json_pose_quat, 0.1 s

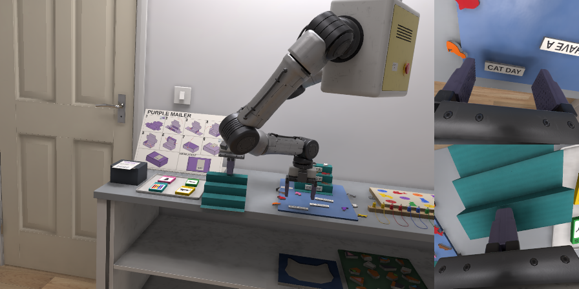R 427 115 868, -10 18 -98, 87 50 0, 0. L 185 4 818, 0 0 -100, -86 -51 0, 82. Base. Camera -444 1270 1250, 62 -76 -19, -76 -64 7
{"right": {"position": [0.427, 0.115, 0.868], "rotation": [0.089, -0.497, -0.862, -0.053], "gripper": 0.000}, "left": {"position": [0.185, 0.004, 0.818], "rotation": [0.002, -0.868, 0.496, 0.001], "gripper": 0.082}, "base": [0.000, 0.000, 0.000]}

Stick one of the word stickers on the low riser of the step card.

{"right": {"position": [0.427, 0.115, 0.866], "rotation": [0.089, -0.497, -0.861, -0.053], "gripper": 0.001}, "left": {"position": [0.185, 0.003, 0.816], "rotation": [0.001, -0.866, 0.499, 0.000]}}
